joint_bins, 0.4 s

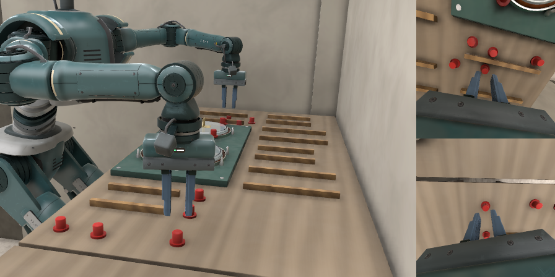R joints 83 65 -78 63 -95 93 -106, 498 -530 66, -1 0 -100, -97 -25 1, 23. L joints 101 68 -104 101 -87 85 -58, 445 367 65, 0 0 -100, -100 0 0, 24. Torso joints 280. Base. Camera 668 -1174 372, -18 95 -27, 98 20 3

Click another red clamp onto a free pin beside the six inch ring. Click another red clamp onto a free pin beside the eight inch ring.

127 127 128 125 128 127 125 54 127 129 128 128 127 127 127 55 128 128 128 128
